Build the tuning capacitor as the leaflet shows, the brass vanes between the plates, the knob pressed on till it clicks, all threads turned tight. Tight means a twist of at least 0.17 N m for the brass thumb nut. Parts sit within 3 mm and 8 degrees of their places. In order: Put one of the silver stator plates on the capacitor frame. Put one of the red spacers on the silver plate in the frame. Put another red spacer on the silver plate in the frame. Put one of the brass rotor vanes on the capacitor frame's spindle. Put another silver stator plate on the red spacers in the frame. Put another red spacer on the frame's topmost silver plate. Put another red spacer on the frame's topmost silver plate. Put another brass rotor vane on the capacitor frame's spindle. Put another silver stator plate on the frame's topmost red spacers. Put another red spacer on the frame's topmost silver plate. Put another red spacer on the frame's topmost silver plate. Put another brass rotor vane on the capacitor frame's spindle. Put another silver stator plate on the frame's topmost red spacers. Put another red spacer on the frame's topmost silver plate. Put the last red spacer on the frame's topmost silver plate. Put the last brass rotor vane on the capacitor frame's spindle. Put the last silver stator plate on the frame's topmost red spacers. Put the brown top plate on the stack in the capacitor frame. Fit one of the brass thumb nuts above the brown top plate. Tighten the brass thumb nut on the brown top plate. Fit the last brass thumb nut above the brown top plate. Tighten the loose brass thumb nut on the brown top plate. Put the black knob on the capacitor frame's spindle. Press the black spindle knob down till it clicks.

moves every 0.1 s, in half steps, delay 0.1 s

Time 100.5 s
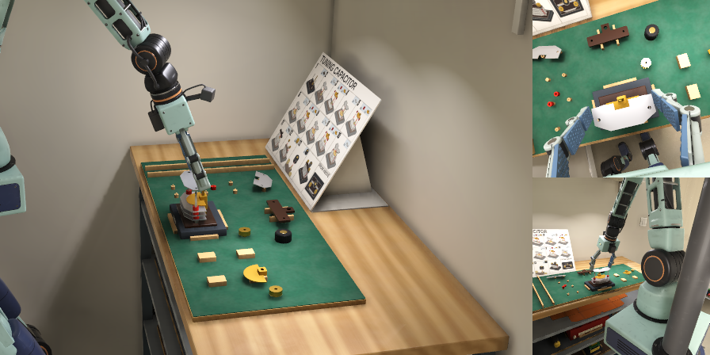C523 R473682687533594508524500403105e389554681

R500510500
R500510500
R500508500
R500508500
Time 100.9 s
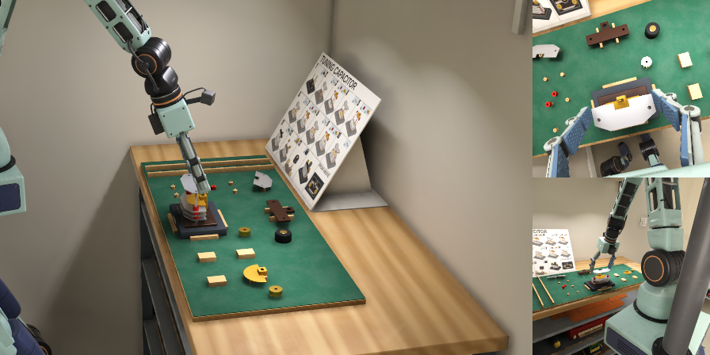C523 R473684687533594508524500403105e390554681

R500506500
hold
hold
hold
R500522500
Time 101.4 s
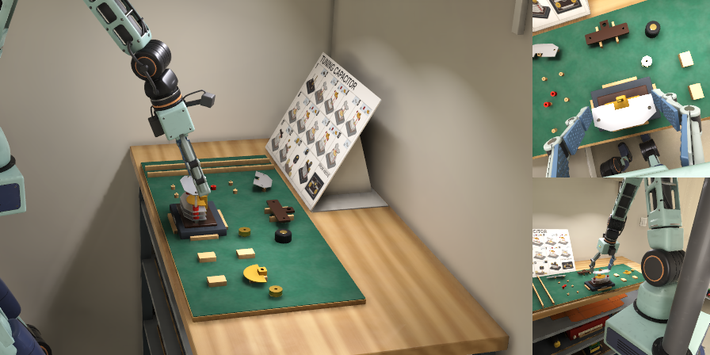C523 R473685687533594508524500403105e391554681

R500540500
R501538498
R500522500500500500509
hold
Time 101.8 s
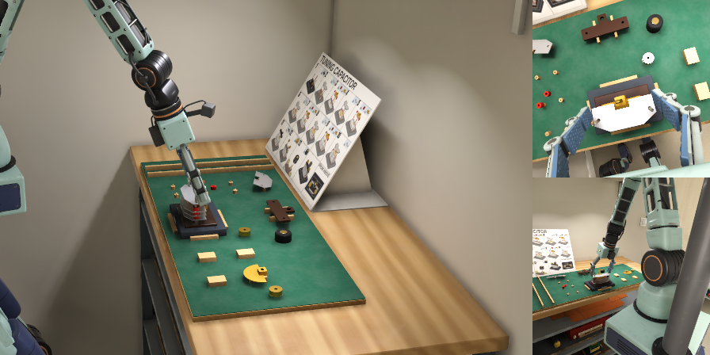C523 R473692687533594508524500403108e397557681

hold
hold
hold
hold
